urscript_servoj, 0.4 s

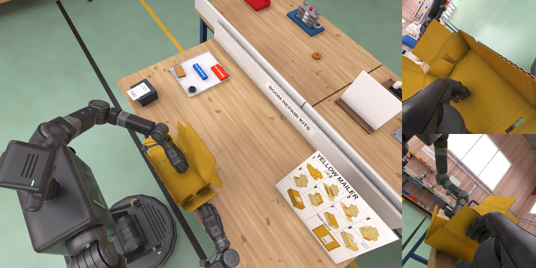R joints 10 40 -16 74 129 -81 -102, 375 -221 879, 9 74 -67, 7 67 74, 46, tips 15 16 124, 21 77 125, 5 77 124, -13 77 122, -28 79 109. L joints 39 36 -64 95 73 -52 -53, 403 70 818, 18 -2 -98, 4 100 -1, 77, tips 15 -1 125, 21 -93 126, 4 -93 125, -12 -94 122, -28 -95 107. Torso joints 376. Base. Camera 243 -389 2060, 26 39 -89, 85 -53 1
servoj([0.1824, 0.6977, -0.2803, 1.2931, 2.2467, -1.4124, -1.7727]) # right
rq_move(134) # right
set_thumb([0.015, 0.016, 0.124]) # right
set_index([0.021, 0.077, 0.125]) # right
set_middle([0.005, 0.077, 0.124]) # right
set_ring([-0.013, 0.077, 0.122]) # right
set_little([-0.028, 0.079, 0.109]) # right
servoj([0.6812, 0.6353, -1.1241, 1.6600, 1.2686, -0.9000, -0.9308]) # left
rq_move(50) # left
set_thumb([0.015, -0.001, 0.125]) # left
set_index([0.021, -0.093, 0.126]) # left
set_middle([0.004, -0.093, 0.125]) # left
set_ring([-0.012, -0.094, 0.122]) # left
set_little([-0.028, -0.095, 0.107]) # left
set_torso([0.376])
set_base([0.000, 0.000, 0.0000])

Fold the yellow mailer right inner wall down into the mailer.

servoj([0.2551, 0.6184, -0.3425, 1.3466, 2.2103, -1.4140, -1.6970]) # right
rq_move(131) # right
set_index([0.021, 0.076, 0.125]) # right
set_middle([0.004, 0.078, 0.126]) # right
set_little([-0.028, 0.080, 0.109]) # right
servoj([0.6608, 0.6224, -1.1363, 1.6174, 1.2737, -0.8801, -0.9690]) # left
rq_move(91) # left
set_thumb([0.018, -0.009, 0.125]) # left
set_index([0.023, -0.096, 0.126]) # left
set_little([-0.028, -0.094, 0.107]) # left
set_base([0.000, 0.000, -0.0001])
